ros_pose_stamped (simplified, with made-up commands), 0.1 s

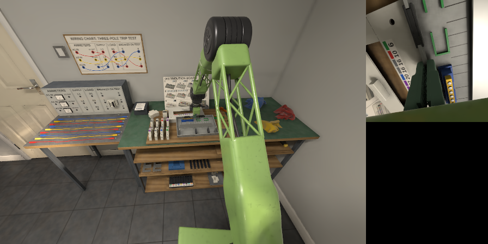R 894 156 56, 20 3 -98, -97 -15 -20, 4. Base. Head 3 38. Camera 26 199 694, 78 4 -62, 6 -100 0
pose: {position: {x: 0.8944, y: 0.1559, z: 0.0562}, orientation: {x: -0.755, y: 0.648, z: -0.068, w: 0.077}}
gripper: {position: 0.0037}
base: {forward: 0.0000, left: 0.0000, turn_left: 0.000}
head: {pan: 0.056, tilt: 0.671}

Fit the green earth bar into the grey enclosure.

pose: {position: {x: 0.8858, y: 0.1607, z: 0.0581}, orientation: {x: -0.754, y: 0.647, z: -0.073, w: 0.083}}
gripper: {position: 0.0000}
